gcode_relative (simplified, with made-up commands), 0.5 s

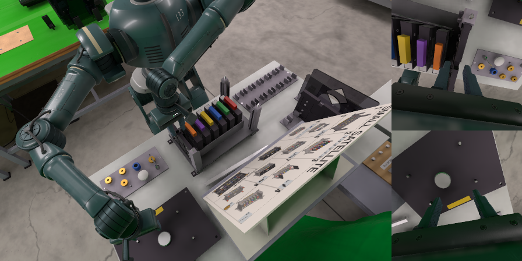R 544 -387 113, 0 0 -100, -27 -96 0, 62. L 358 -142 189, 0 0 -100, 0 -100 0, 27. Base. Camera 731 -255 763, -49 23 -84, 57 81 -11

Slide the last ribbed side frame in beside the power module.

T2 G91 G1 X38.3 Y85.5 Z25.9 A0.2 B0.3 C0.0 S26.7
